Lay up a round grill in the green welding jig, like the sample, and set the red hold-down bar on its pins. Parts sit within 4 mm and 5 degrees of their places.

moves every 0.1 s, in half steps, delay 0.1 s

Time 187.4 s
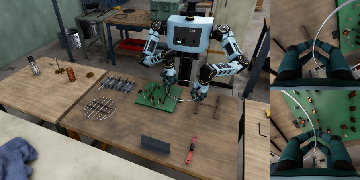C537 R550694514512598487432518571000t519497629i519504629m481505630r481495630e512679576 L585695476488598513431482571000t519504630i519491630m481492629r481503629e657657509

R401502551500508502500 L392500541498506500500
R401502551500506502500 L394500540498506502500t500497498i500504498m500503498r500498498
R404504548502506502500 L396502540498506502500t500492497i500511495m500511495r500490495
R410508545502506502500 L402506539498506502500t500489495i500516492m500515492r500486492
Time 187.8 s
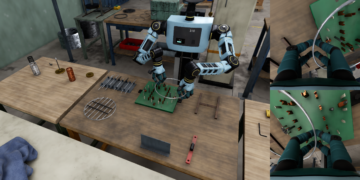C537 R532694522512598486435518574000t519497629i519504629m481505630r481495630e500679588 L566695483489598514434483573000t519504629i519491629m481491629r481504629e641656509

R422516538 L417514533t500496499i500507498m500506498r500495498
R438520533 L436520527t500501500i500499500m500497501r500505502
R462524521 L463522517498502502500m500496501
R482522510 L484522510m500497501r500504501
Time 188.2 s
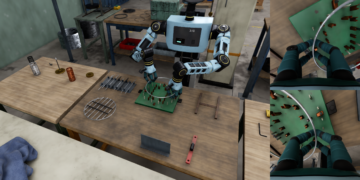C537 R519697529511598487437517576000t519496629i519506629m481505630r481495630e494679600 L551698488490599514436483575000t519504630i519491630m481491629r481504628e628654511

R495516503 L497514505t500498499i500504498m500502499r500498499
L502506502t500493497i500512495m500511495r500490495
Lt500490495i500516492m500516492r500485492
Rt500503499i500493497m500492497r500507497 Lr500487493
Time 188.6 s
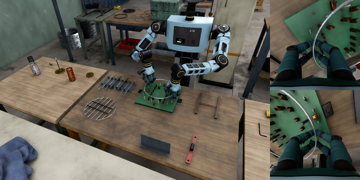C537 R517700529511599487437517576000t519496629i519506629m481505630r481495630e493679603 L550700489489598513437483576000t519502629i519494628m481494628r481502627e626655512

Rt500500501i500499500m500495498r500505498 Lt500492496i500513494m500511495r500489495
Rt500505498i500492496m500488494r500512494 Lt500502502i500499503m500491504r500510504
Rt500509496i500487493m500483491r500517491
Rt500509495 Li500501501r500508503
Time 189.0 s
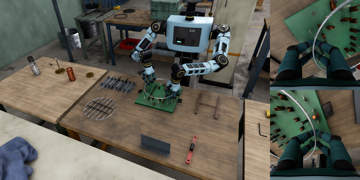C537 R517700529511599487437517576000t519497629i519504629m481506630r481495630e493679603 L550700489489598513437483576000t519504630i519491630m481491629r481504629e626655512

Ri500486493m500483491r500517491 Li500505500m500497501r500504502
R504498501t500509495 L504498501t500495498i500507497m500508498r500494498
R506498501t500510495i500485492 Lt500491496i500514493m500515494r500486494
L504500501r500487494
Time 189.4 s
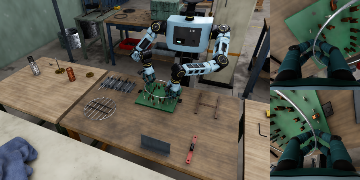C537 R517700529511599487437517576000t519496630i519505630m481503629r481497629e493679603 L550700489489598513437483575000t519504631i519494631m481489631r481507630e626655512

Li500509496
Lt500492496i500511494m500512494r500490495
Rm500483491 Li500510494m500511494r500490495
Rt500505497i500493496m500493496r500506497 Lt500489494i500516492m500511495r500490495
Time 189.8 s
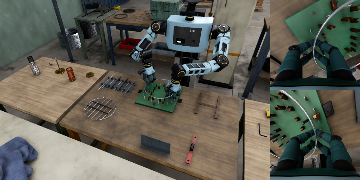C537 R518700529511599487437517576000t519495630i519506630m481505630r481497629e493679603 L550700489489598513437483576000t519504631i519494630m481494629r481502628e626655512

Rt500500499i500499500m500499499r500499500 Lt500488493i500518490m500514493r500487493
Ri500499499
Rt500501500i500499499m500500499r500499500 Lt500488494r500489494
Rr500500499
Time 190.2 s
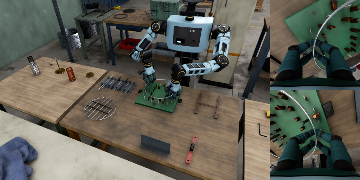C537 R518700529511599487437517576000t519494630i519507630m481507630r481494630e493679603 L550700489489598513437483575000t519504630i519493630m481494629r481502628e626655512

Li500518491m500513494
Lt500495498i500508497m500502499r500499499
Lt500499499i500502499m500497501r500504501
Ri500497499 Lm500497501r500505501
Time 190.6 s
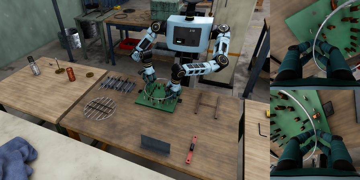C537 R518700529511599487437517576000t519494630i519508630m481507630r481494629e493679603 L550700489489598513437483575000t519505631i519493631m481492630r481504629e626655512

Lm500498500
Rt500502499
Lm500500499r500499500
Rr500502500 Lm500501500
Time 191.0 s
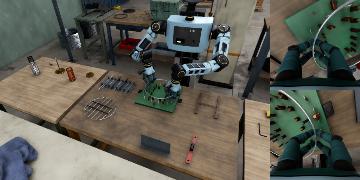C537 R518700529511599487437517576000t519494630i519507630m481507630r481494629e493679603 L550700489489598513437483575000t519505631i519492631m481490630r481507629e626655512

R502500502i500497499m500497499 Lt500498499
R500510500 L500508500m500502500r500499500
R498522498 L498520498r500499500
R495534497m500498499 L498532498
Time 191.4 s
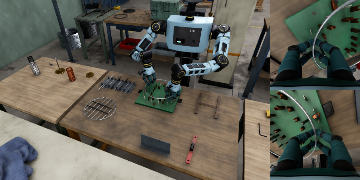C537 R517701529511599487437517576000t519494630i519508630m481507630r481494630e493679603 L550701489489598513437483575000t519505631i519492631m481491630r481506629e626655512

R498538498 L498536500r500498500
R500534500 L500532500500500500500
R502526502r500501499 L502524502m500502499
R502514502 L502514502m500503499
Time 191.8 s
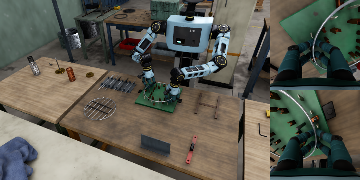C537 R517708528511599487437517576000t519494630i519508630m481508630r481494630e494680605 L549707488489598514437482575000t519505631i519492631m481491630r481505630e625657513

Ri500496499
hold
Rt500502499m500497499
hold
Ri500497499 Li500502499m500502499
Rt500499500i500500499m500500499r500499500 Lt500501500i500499500m500500499r500501500
Rt500495501i500504501m500505501r500494501 Lt500507500i500494500m500496500r500506500
Rt500492501i500508501m500509501r500491501 Lt500511500i500491501m500494501r500509501
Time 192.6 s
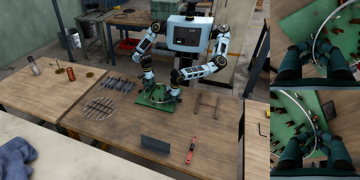C537 R517709528511599487437517576000t519494630i519507630m481507630r481493630e494681606 L549709488489598514437483575000t519506631i519492630m481491630r481505630e625657513

Rt500493500i500508501r500492501 Li500491501r500508501
Ri500508501m500508501 Li500492501m500496501
R500502502t500498500i500506501 Lt500501500i500494501m500496501
Ri500505501
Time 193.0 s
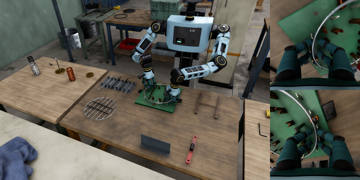C537 R517709528511599487437517576011t519486631i519513630m481514630r481485631e494681606 L549709489489598514437483575014t519516631i519486630m481487630r481514631e625657513

R500500502i500505501m500504501r500501500 L502498500i500496502m500496501r500501500
R500486502m500504502r500501500e492494494 L502486500
R500466502e489490488 L502468502t500499500i500497502m500497501
R498440502494496508500i500501501m500500501 L505440503495496503500i500500501m500500501
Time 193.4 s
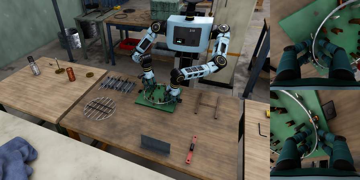C537 R517708528511599487437517576015t519485631i519517631m481517631r481485631e494680605 L549708488489598514437483575017t519516631i519483631m481484631r481515631e625657513

R495424503489488515500i500498500m500498500 L511418502487492505500i500502499m500501500
R477420505483482522500i500497500m500497499 L533408499479488509500i500503499m500502500e551492480
R457430510481478527500 L556410493476486512500e573498479
R437448512480478529500 L579420486474484514500e595504483
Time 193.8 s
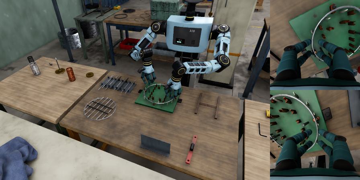C537 R515696529504598481431517571015t519485631i519517631m481516632r481485631e490677603 L551695488486599506434486574016t519515631i519484631m481484631r481515631e630655510

R425464513480478529500 L595434483472484512500
R420480516480478529500 L605450482472484512500
R416490517478478530500 L611458481472484512500
R416498517478478530500 L614464478474484512500
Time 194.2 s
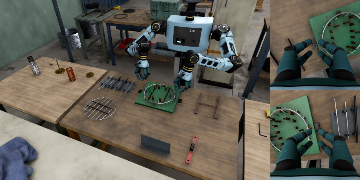C537 R502689530491594469420512559014t519485631i519515631m481515631r481485631e483670613 L566683485477597487428492569015t519515631i519485631m481485631r481515631e649655508

R416502517480478529500 L614468478474484512500
R422512518483480526500 L614472478474484512500
R432522515486484522500 L612474479474484512500
R455530510491490514500e501476549 L604480479479486509500
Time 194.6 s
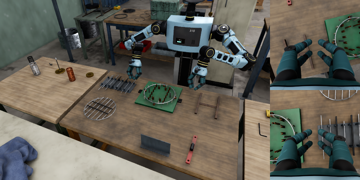C537 R486689533480587455411504546014t519485631i519515631m481515631r481485631e480662629 L585676481471590468422497562015t519515631i519485631m481485631r481515631e671654512

R477532505 L590486482485490505500
R493522504498500502500 L564498485
L539508491
L518510496
